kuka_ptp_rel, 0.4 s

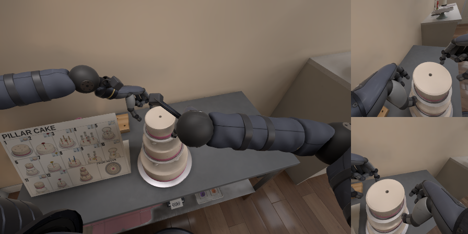R joints 75 11 -86 119 34 -98 123, 442 96 321, 10 39 -92, 97 -25 0, 33, tips 12 14 124, 13 81 125, 6 44 70, -10 40 63, -22 39 57. L joints 97 76 -106 119 88 -38 34, 479 229 318, -12 -38 -92, -96 29 0, 33, tips 11 -15 124, 13 -81 125, 6 -44 71, -10 -40 63, -21 -40 56. Torso joints 767. Base. Head 15 49. Camera 126 21 746, 63 17 -75, 26 -97 0

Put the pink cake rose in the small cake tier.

R: PTP_REL {A1 6.11, A2 14.54, A3 7.48, A4 8.33, A5 13.96, A6 4.77, A7 -16.28}
R: GRIP(35.1)
R: SET_thumb({thumb_x 1.1, thumb_y 0.1, thumb_z 0.0})
R: SET_index({index_x 1.2, index_y 0.0, index_z 0.0})
R: SET_middle({middle_x 0.0, middle_y -0.1, middle_z 2.5})
R: SET_ring({ring_x 0.1, ring_y -0.1, ring_z 2.4})
R: SET_little({little_x -0.2, little_y 0.0, little_z 1.6})
L: PTP_REL {A1 8.78, A2 0.64, A3 6.90, A4 1.28, A5 6.21, A6 -16.22, A7 -9.61}
L: GRIP(35.5)
L: SET_thumb({thumb_x 2.2, thumb_y 0.5, thumb_z 0.0})
L: SET_index({index_x 0.9, index_y 0.4, index_z 0.0})
L: SET_middle({middle_x 0.0, middle_y 0.0, middle_z 2.3})
L: SET_ring({ring_x 0.1, ring_y 0.2, ring_z 2.7})
L: SET_little({little_x -0.3, little_y 0.1, little_z 2.5})
